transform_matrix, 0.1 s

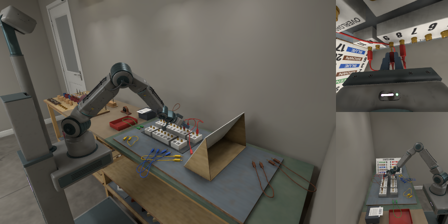R 641 -297 97, 74 -28 -62, 34 94 -1, 12. Base. Camera -227 -967 629, 67 65 -36, 68 -73 -4
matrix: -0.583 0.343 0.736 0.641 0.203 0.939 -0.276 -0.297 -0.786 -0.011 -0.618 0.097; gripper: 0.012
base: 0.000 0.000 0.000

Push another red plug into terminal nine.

matrix: -0.583 0.343 0.736 0.641 0.203 0.939 -0.276 -0.297 -0.786 -0.011 -0.618 0.091; gripper: 0.000
